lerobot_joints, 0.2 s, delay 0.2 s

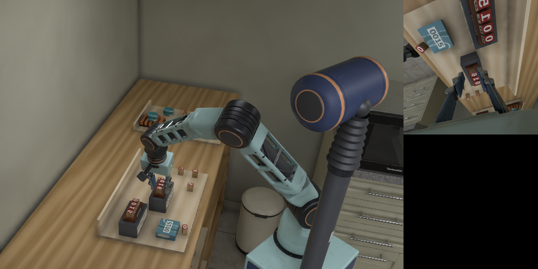R joints -61 38 -49 105 13 43 -108, 522 122 127, 20 -27 -94, 87 49 4, 38. Torso joints 430. Camera -361 907 1091, 57 -63 -53, -71 -70 7
{"j1.pos": -60.9, "j2.pos": 37.7, "j3.pos": -48.7, "j4.pos": 104.8, "j5.pos": 12.9, "j6.pos": 43.2, "j7.pos": -107.6, "grip.pos": 27, "t1.pos": 430.0}

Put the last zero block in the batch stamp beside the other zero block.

{"j1.pos": -68.6, "j2.pos": 27.4, "j3.pos": -55.2, "j4.pos": 121.8, "j5.pos": 26.1, "j6.pos": 33.4, "j7.pos": -87.3, "grip.pos": 27, "t1.pos": 430.6}
